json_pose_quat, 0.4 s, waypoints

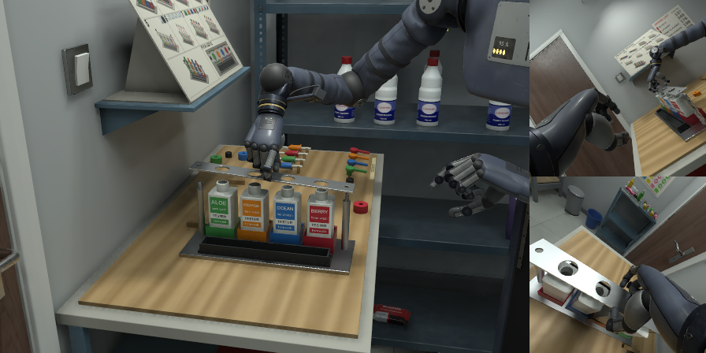R 485 -302 171, 0 0 -100, 73 68 0, 27, tips 16 19 107, 16 76 108, 6 45 64, -10 43 56, -22 42 51. L 399 92 241, 44 -63 -64, -37 53 -77, 24, tips 15 -20 124, 15 -74 126, 7 -43 74, -10 -40 66, -22 -39 60. Base. Camera 1127 659 610, -51 -79 -35, -84 55 -1
{"right": {"position": [0.485, -0.302, 0.171], "rotation": [0.001, -0.398, -0.917, -0.001], "gripper": 0.027, "thumb": [0.016, 0.019, 0.107], "index": [0.016, 0.076, 0.108], "middle": [0.006, 0.045, 0.064], "ring": [-0.010, 0.043, 0.056], "little": [-0.022, 0.042, 0.051]}, "left": {"position": [0.399, 0.092, 0.241], "rotation": [0.126, -0.273, 0.864, -0.403], "gripper": 0.024, "thumb": [0.015, -0.020, 0.124], "index": [0.015, -0.074, 0.126], "middle": [0.007, -0.043, 0.074], "ring": [-0.010, -0.040, 0.066], "little": [-0.022, -0.039, 0.060]}, "base": [0.000, 0.000, 0.000]}

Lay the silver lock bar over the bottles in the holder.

{"right": {"position": [0.484, -0.301, 0.161], "rotation": [0.032, -0.394, -0.919, -0.016], "gripper": 0.011, "thumb": [0.017, 0.033, 0.103], "index": [0.018, 0.063, 0.103], "ring": [-0.010, 0.043, 0.057]}, "left": {"middle": [0.006, -0.043, 0.074], "little": [-0.022, -0.039, 0.059]}}
